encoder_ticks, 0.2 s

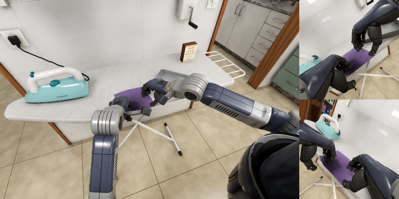R joints 70 69 -90 113 56 -45 29, 511 -169 918, 22 25 -94, 90 32 30, 36, tips 15 21 124, 21 72 125, 4 72 125, -13 73 121, -28 75 109. L joints -64 29 33 104 -21 -76 14, 485 -73 891, 19 -20 -96, -96 17 -22, 36, tips 15 -21 124, 21 -73 125, 4 -72 125, -13 -73 122, -28 -75 110. Torso joints 516. Camera 107 -29 1376, 64 -23 -73, -34 -94 0
2841,2834,1027,3330,2682,1538,2381,36,15,21,124,21,72,125,4,72,125,-13,73,121,-28,75,109,1315,2380,2423,3229,1804,1179,2209,36,15,-21,124,21,-73,125,4,-72,125,-13,-73,122,-28,-75,110,516

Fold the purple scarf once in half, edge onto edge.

2882,2796,1001,3357,2636,1572,2377,36,15,21,124,21,72,125,4,73,125,-13,73,121,-28,74,109,1317,2380,2425,3224,1806,1178,2209,35,15,-22,124,21,-73,125,4,-70,125,-13,-73,122,-28,-75,110,516
